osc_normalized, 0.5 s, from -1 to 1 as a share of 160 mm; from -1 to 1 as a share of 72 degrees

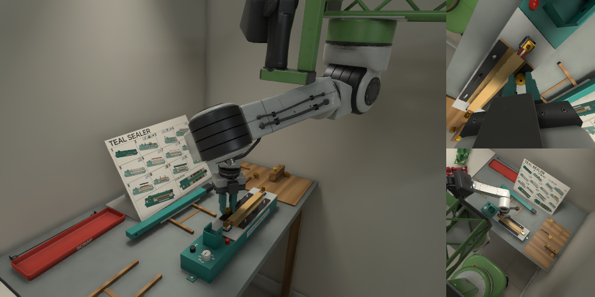R 614 67 87, 1 0 -100, 61 79 1, 22. Base. Camera 208 762 617, 49 -79 -37, -84 -54 3

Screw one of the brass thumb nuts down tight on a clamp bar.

[0.002, 0.001, 0.004, -0.001, 0.000, -0.022, 0.20, 0.000, 0.000, 0.000]
